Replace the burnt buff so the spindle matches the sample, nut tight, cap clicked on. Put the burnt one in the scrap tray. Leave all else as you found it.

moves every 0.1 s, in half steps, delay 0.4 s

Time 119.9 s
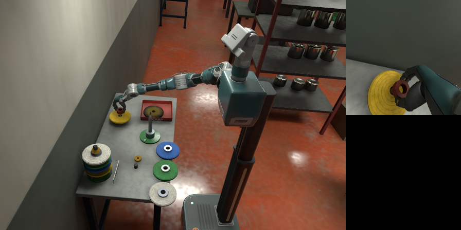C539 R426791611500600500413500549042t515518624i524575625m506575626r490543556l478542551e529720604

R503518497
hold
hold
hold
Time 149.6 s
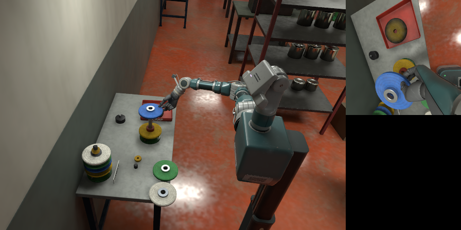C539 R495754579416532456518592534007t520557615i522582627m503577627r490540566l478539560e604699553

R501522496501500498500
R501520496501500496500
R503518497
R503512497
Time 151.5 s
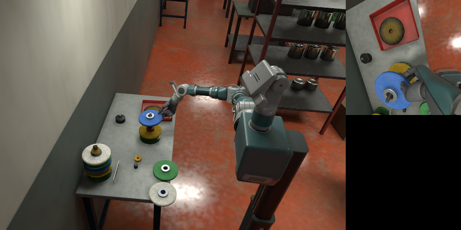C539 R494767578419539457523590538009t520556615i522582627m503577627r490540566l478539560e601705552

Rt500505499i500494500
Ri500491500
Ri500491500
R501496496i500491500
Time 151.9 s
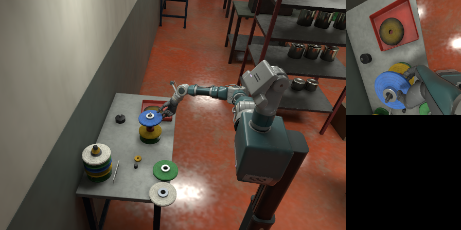C539 R495767578419540457523589539040t517531621i522587627m503584627r490540566l478539560e601704552

Rt500501500
Ri500494500
R501496496499500502500i500496500
R502502494494500504500i500497499
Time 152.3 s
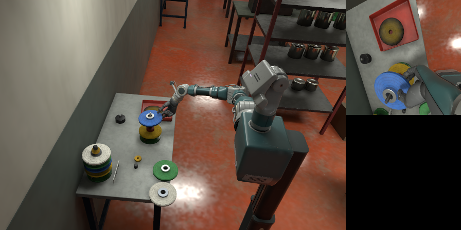C539 R495767578419540457523589538031t517535621i522583627m503580627r490540566l478539560e601704552

R505514493491500505500i500498499
R505532493491500505500i500499499
R505548498i500503500
R503554497i500504501
R503550497500502500500i500502501
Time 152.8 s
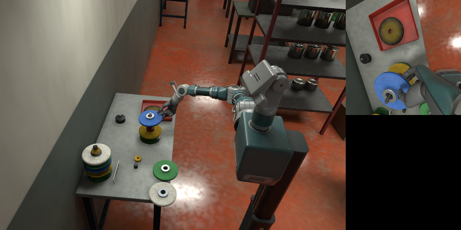C539 R495767578418538456522590537029t517536621i522582627m503580627r490540566l478539560e601705551

R504540500499502504500
R508530501498500506500
R514518503499500504500
R521508506
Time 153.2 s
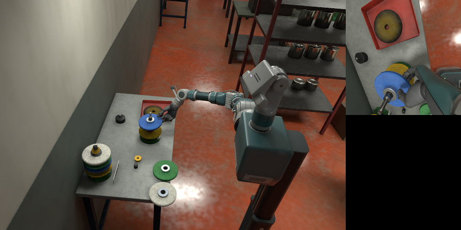C539 R495776578418534455520592533030t517536621i522583626m503580627r490540566l478539560e598713548

R532502513i500499500
R540498518
R547496521499500502500
R552496515t499497502i499501499m500501499
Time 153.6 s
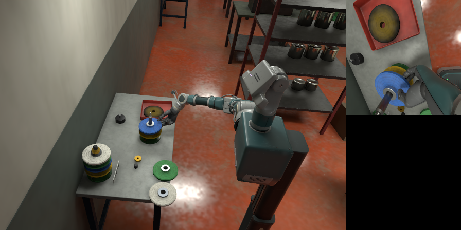C539 R496783578417531454518593531031t517536621i522584627m503580627r490540566l478539560e597718545

R552496478500502500500t498495503i499502499e553478502
R550498436501502498500t498494503m501501499
R544502406501502498500m501501499
R536506394
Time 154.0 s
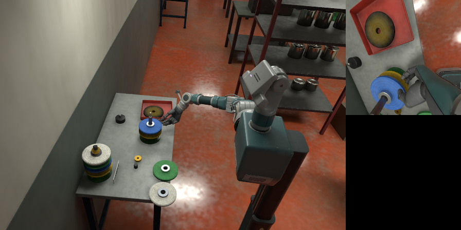C539 R504784583416531455517593531030t517536621i522583627m503580627r490540566l478539560e601717546

R531508392500504500500t499498501
R531510392
R533508392501502498500
R533510392501504498500
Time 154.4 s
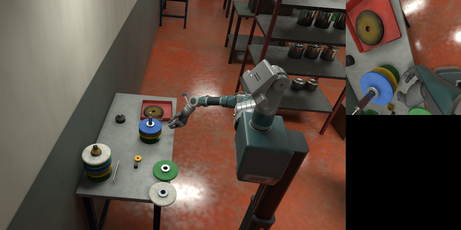C539 R515784572416532456519593531037t516531624i521585626m504581626r490540566l478539560e616711545

R533508392
R533508392498504499500
R532508394
R531512396501504498500e558566416
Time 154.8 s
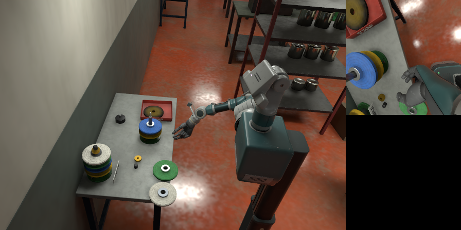C539 R522786550415533459520593531040t515529625i521585626m504581625r490540566l478539560e627705544

R527526401503504499500e550572404
R523544412502504501500e531564411
R508564443499504504500
R498578473
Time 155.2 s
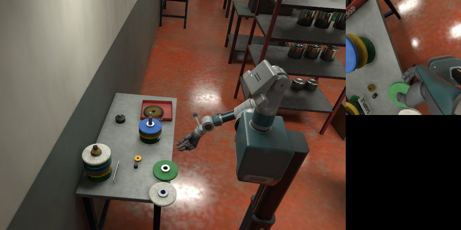C539 R529787527414533461522593530040t515528625i521585626m504581625r490540566l478539560e638710535

R493564491499502504500
R495542496
R497522497
R499508497
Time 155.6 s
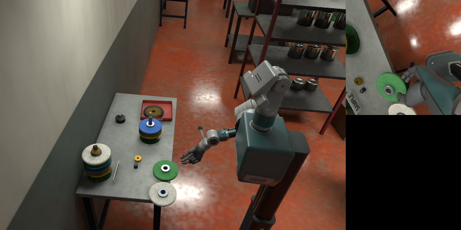C539 R534796509412533465522593530040t515528625i521585626m504581625r490540566l478539560e645725516

hold
hold
hold
hold
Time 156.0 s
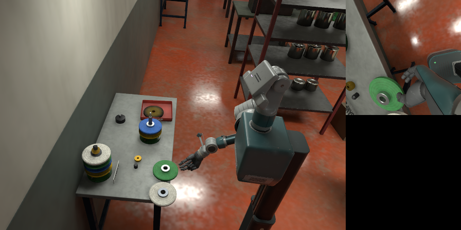C539 R532806508411530465521593529040t515528625i521585626m504581625r490540566l478539560e642730512

R496500500
hold
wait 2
R489500496
R479500494
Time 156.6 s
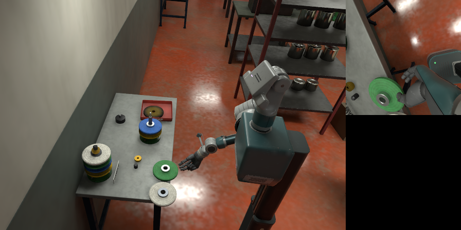C539 R532807508411531465521593529040t515528625i521585626m504581625r490540566l478539560e642730512

R475500492
R475500492
R477500493e482512501
R477498493e484512502
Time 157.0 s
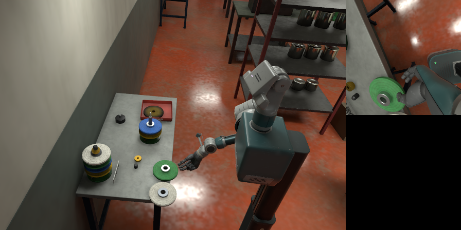C539 R531807508411531465521593529040t515528625i521585626m504581625r490540566l478539560e641731512

R481498493e487510501
R483496493500502500500e490508498
R491496494
hold
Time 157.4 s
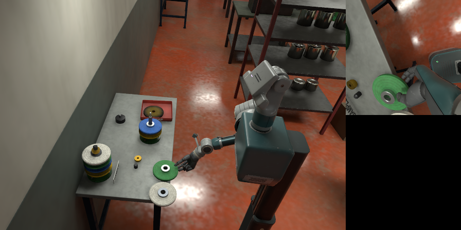C539 R525807507412531465521593529040t515528625i521585626m504581625r490540566l478539560e638735511

R499500497
hold
Rt500509500i500493500m500493500
Rt504527492i500488500m500491500
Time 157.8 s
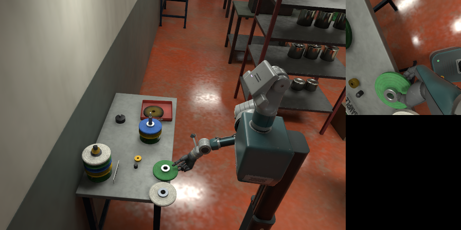C539 R523806506411531466521593529040t515528625i521585626m504581625r490540566l478539560e635737510

Rt505532487i500488500
Rt506531485i500488499m500491500
Rt506527481i500487498m500495500
Rt506527479i500485498m500493499
Rt505527478m500491498
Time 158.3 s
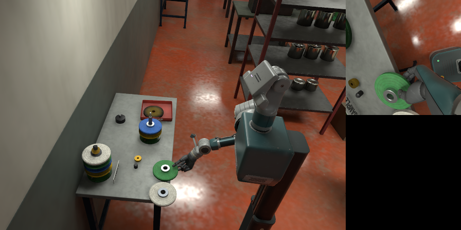C539 R523806506411531466521593529017t516544622i521578626m504575625r490540566l478539560e635737510

Rt504525479m500489496
Rt504524480i499483497m500487496
Rt503523481m500486496
hold
